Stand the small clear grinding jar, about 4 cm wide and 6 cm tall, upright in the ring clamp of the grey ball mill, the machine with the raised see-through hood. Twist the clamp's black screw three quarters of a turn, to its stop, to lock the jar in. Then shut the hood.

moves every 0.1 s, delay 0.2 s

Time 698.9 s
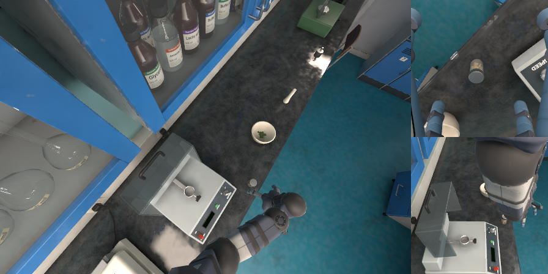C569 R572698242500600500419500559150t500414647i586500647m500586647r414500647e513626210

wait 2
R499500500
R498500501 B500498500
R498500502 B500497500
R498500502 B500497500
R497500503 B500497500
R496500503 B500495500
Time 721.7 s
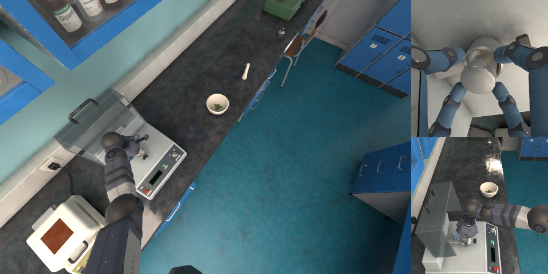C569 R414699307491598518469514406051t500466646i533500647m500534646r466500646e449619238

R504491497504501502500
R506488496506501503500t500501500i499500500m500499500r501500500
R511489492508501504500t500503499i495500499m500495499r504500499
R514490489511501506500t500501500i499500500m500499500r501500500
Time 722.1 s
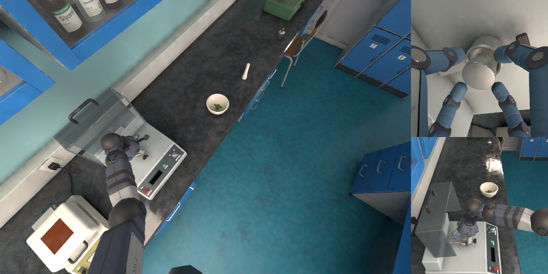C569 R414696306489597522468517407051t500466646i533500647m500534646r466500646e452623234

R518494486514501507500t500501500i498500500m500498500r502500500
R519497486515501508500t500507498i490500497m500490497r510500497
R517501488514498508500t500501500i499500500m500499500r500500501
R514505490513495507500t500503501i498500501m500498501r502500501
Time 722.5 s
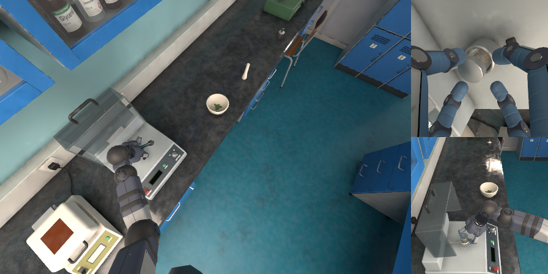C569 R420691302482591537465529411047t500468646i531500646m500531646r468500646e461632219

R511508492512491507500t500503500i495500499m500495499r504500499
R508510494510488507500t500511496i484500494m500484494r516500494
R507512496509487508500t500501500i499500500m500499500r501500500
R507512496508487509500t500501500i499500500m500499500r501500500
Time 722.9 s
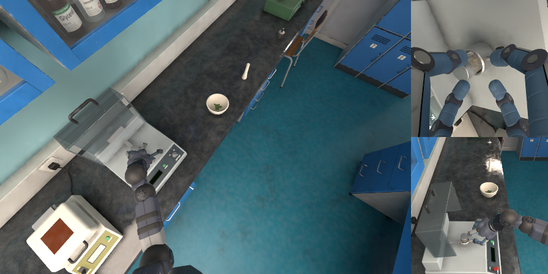C569 R426693298469579552468543416039t500472646i527500646m500527646r472500646e470637204

R508513495508486509500t500505499i494500498m500494498r506500498
R507512496507486509500t500500501i503500502m500503502r498500502
R507510496506488508500t500500501i499500500m500499500r501500500
R506508497505490507500t500503499i495500499m500495499r506500499
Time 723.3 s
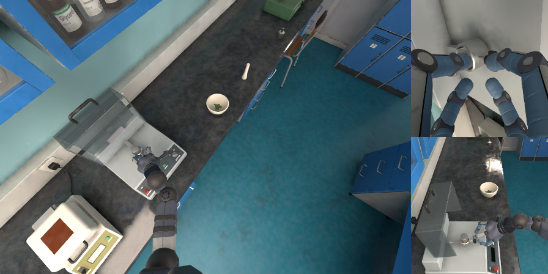C569 R429698296449567554479551416028t500477645i520500644m500521644r479500644e474637202

R503506498503493505500t500498501i504500502m500504502r497500502
R502503500501496503500
R501502499500498502500
hold
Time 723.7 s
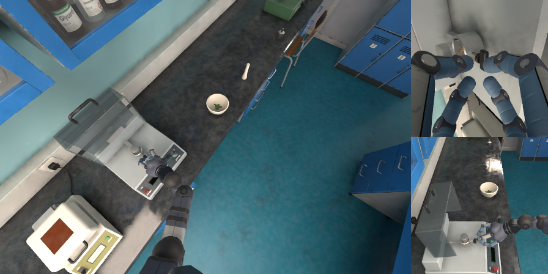C569 R431701295435557550486555418022t500480645i517500644m500517644r483500644e477636209

hold
Rr499500500
hold
R498501502
R496502503
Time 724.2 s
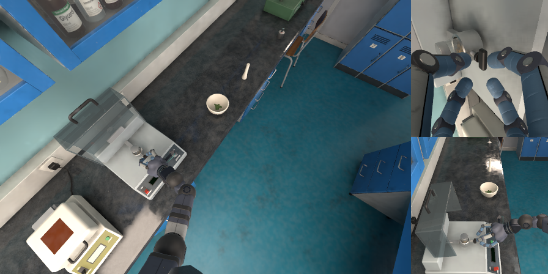C569 R431701294433556548487555418032t500476646i524500647m500524647r476500647e478635211

R494504504
R492506504
R490507506
R490507507
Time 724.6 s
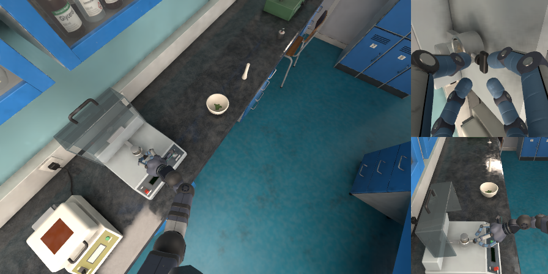C569 R429702295433556548487555418032t500476646i524500647m500524647r476500647e478635213

R491507506
R491505506
R494502505
R498502502
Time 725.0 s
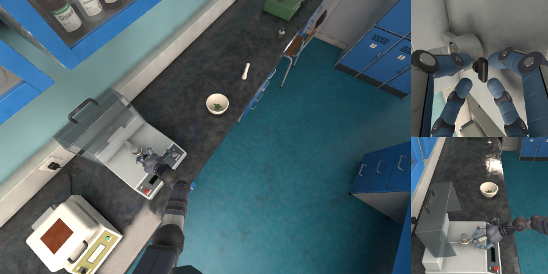C569 R426706298433556548487555418033t500476646i525501647m500525647r476500647e477633218

hold
hold
Rt500501500i498500500m500498500r502500500
Rt500505500i494500500m500495500r505500500
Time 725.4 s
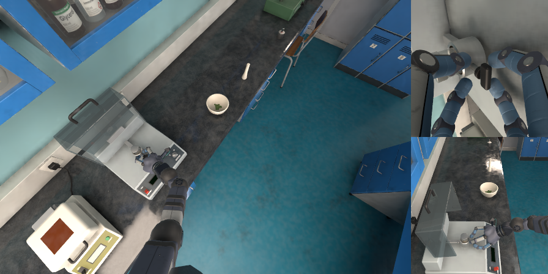C569 R424707299433556548487555418033t500476646i524500647m500525647r476500647e476633221

Rt500508500m500491500
Rt500505500i494500500m500495500r505500500
Rt500505500i499500499m500494500r505500500
Rt500504500m500500499r505500500
Rt500503499i492500497m500493497r505500498
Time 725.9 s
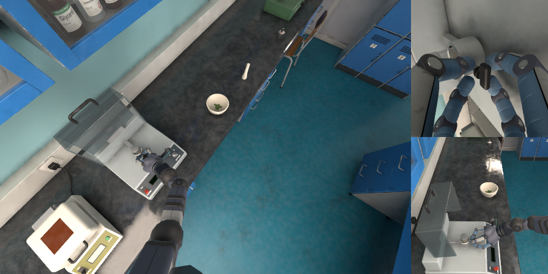C569 R424707299433556548487555418021t500482646i520500648m500519647r481500647e476633221

Rt500509494i481500491m499483490r515500491
Rt500513491i475499487m499476486r519500487
Rt500512493i479499489m499479488r516500490
Rt500516490i476497485m498475484r521501487
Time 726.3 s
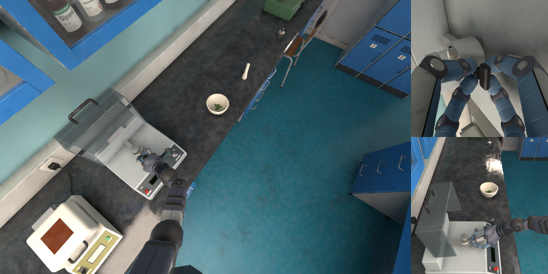C569 R424707299433556548487555418014t500485645i516502646m501516646r487500644e476633221

Rt500520487i470496479m497470479r526500482
Rt500523485i466496475m496466475r530500478
R502498500499501500500i467495475
R502498500494505504500m495468476
R502498500488510509500i468494476r529500479
R502498500481515514500m494469477r528500480
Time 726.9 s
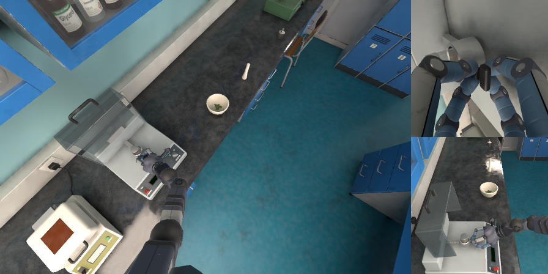C569 R423707299433556549486555417010t500487644i514503645m503513645r489500643e476633221

R502499500475520517500
R502499500473523519500t500522486i468495477m492470478r527499480
R501499500472523519500
R501499500472523519500i469496477m489472479
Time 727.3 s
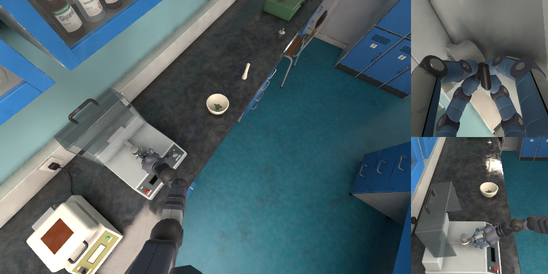C569 R423707299433556548459526413009t500487644i514501645m504512644r489501643e476632221

R502499500472523520500
R502499499472523520500t500519488i473498482m487478485r523497485
R502500500472524519500t500522485i470498479m487477484r525497483
R501500499472524519500i471499480m487478485r524496483
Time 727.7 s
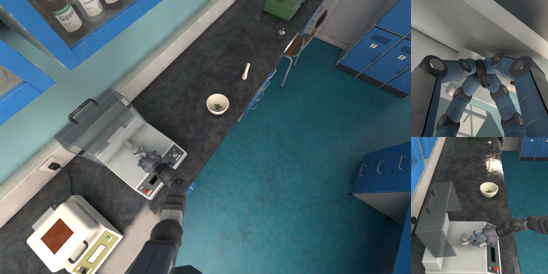C569 R423707299432556548431475432008t500485645i514499645m505510643r489501643e476632221

R501501499472523520500m487478485
R500501500472523520500t500520487i476499484m487482488r521495487
R500501500472523519500t500521486i475499483m487481487r522496485
R499501500472523519500t500522485i473500483m487480487r525496483
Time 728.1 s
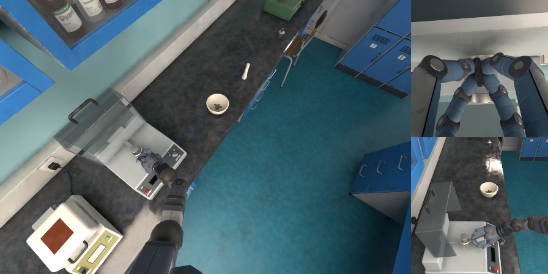C569 R424706299432556548429433478008t500485646i513498644m504510643r490501642e476633221

R500502500472524519500t501523484i473501483r526497481
R500502500472524519500t501525483i472501483r527498480
R499501500472524519500t500525482m490480487r527503480
R500501501472524519500i473500484m493479487r527506480
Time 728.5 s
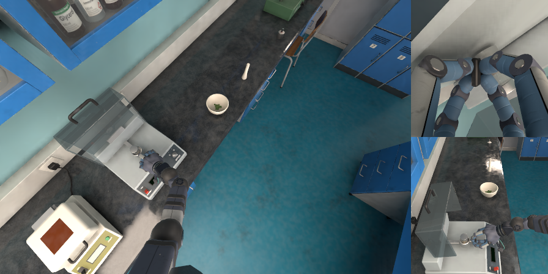C569 R424706299432556548454417531008t500484646i513496642m501509642r489495643e476632221

R500500501472524519500i473497484m496479487
R500499502471524518500t500525483i473495484m497477485r529508478
R500499502471524518500t500525482i473494483m498475482r530509476
R500498502472524518500i474493485m498473481
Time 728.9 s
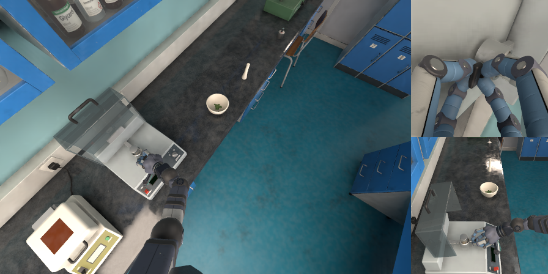C569 R424707299432555548496432573008t500486645i512501641m496510644r489492644e477632222

R500499501472524518500i476491486m499473480r530510476
R500499501471524519500i478490488m500472480r530511476
R500500501471524519500
R499500501472523518500t499524482i480488488m503472479r530512476
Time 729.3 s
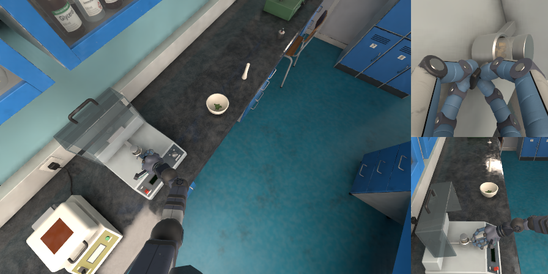C569 R424707299432555548540473587008t500487644i509502640m494512645r489492644e476632221

R499500501472523519500t499522484i479485487r528513477
R498500501472523519500
R498500501472523519500t499523484i478484485m502470478r529514476
R498500501472523520500t499523484i476483483m500470477r529514476
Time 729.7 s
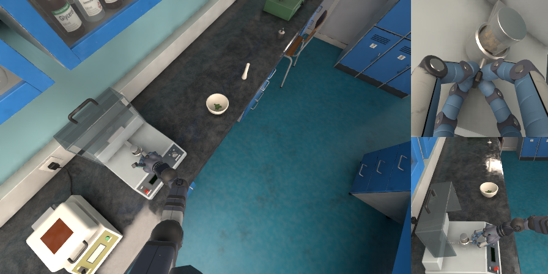C569 R424707299433556549569524568007t500489643i509503642m496512645r491493643e476633221

R498500502473523519500t499521485r528515476
R497500502478519515500t499521485m495470477
R497499502485513511500t499520485i473486482m491471478r526510478
R498499502492507506500t499519486i476500484m487469478r525506480
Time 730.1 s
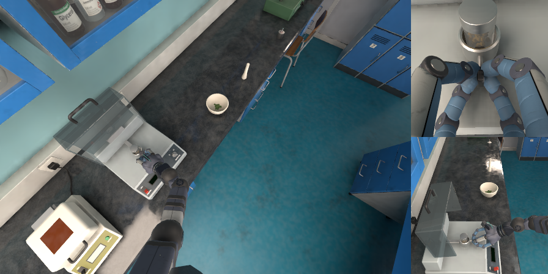C569 R425707299433556548572566524007t500489643i513500644m504512645r492498642e476633220

Rt500515490i475514481m484470478r523502481
R498499502500500501500t500514491i476514483m483470479
Ri477513483m483471479r523501482
Rt500513491i479511485m481471480r521501484
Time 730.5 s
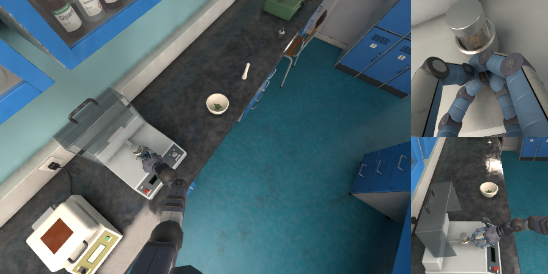C569 R424707299433557548566575504005t500492641i508487641m510513644r494503641e476633220

Rt500510494i484505490m487476485r516501489
Rt500503498i494503497m496491496r506500497
Rt500499500i500501500m500499500r499500500
Ri501500500m499500500
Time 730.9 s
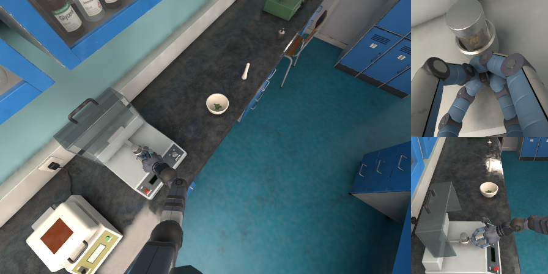C569 R424707299433557548566575504005t500492642i508487641m509514644r494503641e476633220

Rt500499500m499500500
Rt500499500i501501500m499501500r498500501
Rt500497500i503501500m499502500r497500501
Rt500490501i511503502m496508501r488498503
Rt500486502i515504503m493511501r482497504
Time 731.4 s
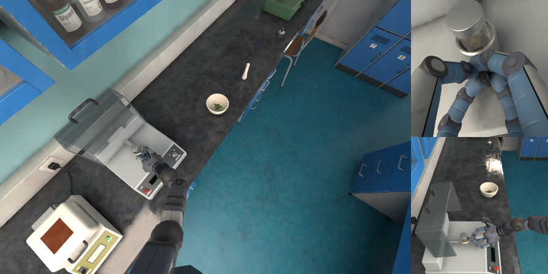C569 R424706299433556549566575504010t500490642i510487642m511516644r492504641e476633220

Rt500488503i513508504m491510502r480496505
Rt500493503i508509503m494505501r487497504
Ri504508502r496499502
R500502498501499499500i502505501m496501501r501500501
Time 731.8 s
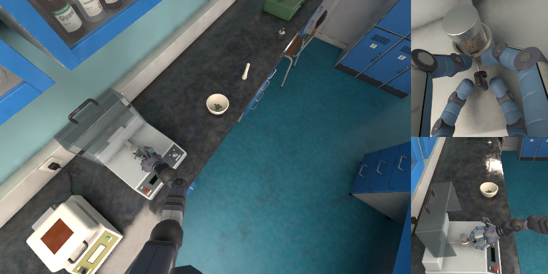C569 R424706300433556549566575505033t500476645i524493645m504525646r475501645e476633221

R500501498506495496500m496502501
R500501499510491492500t500499500r502500500
R500501500513489491500i500501500m497503501
R500500500513489491500
